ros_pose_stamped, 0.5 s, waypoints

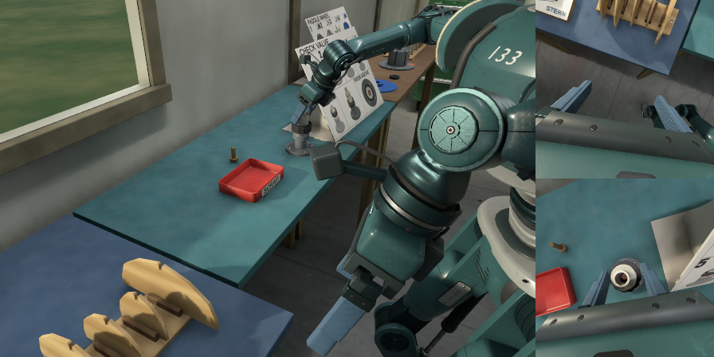R 417 -431 106, 42 -23 -88, -48 -88 0, 54. L 333 353 221, 41 2 -91, -24 -96 -13, 110. Base. Camera 363 655 538, 12 -85 -51, -99 -14 -1
right_pose: {position: {x: 0.4166, y: -0.4306, z: 0.1057}, orientation: {x: 0.939, y: -0.237, z: 0.241, w: 0.063}}
right_gripper: {position: 0.0541}
left_pose: {position: {x: 0.3335, y: 0.3532, z: 0.2211}, orientation: {x: -0.969, y: 0.133, z: -0.206, w: 0.036}}
left_gripper: {position: 0.1100}
base: {forward: 0.0000, left: 0.0000, turn_left: 0.000}

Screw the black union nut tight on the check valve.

right_pose: {position: {x: 0.4165, y: -0.4300, z: 0.1004}, orientation: {x: 0.984, y: -0.071, z: 0.150, w: 0.063}}
right_gripper: {position: 0.0761}
left_pose: {position: {x: 0.3335, y: 0.3531, z: 0.2210}, orientation: {x: -0.969, y: 0.133, z: -0.206, w: 0.036}}
base: {forward: -0.0001, left: -0.0001, turn_left: 0.000}
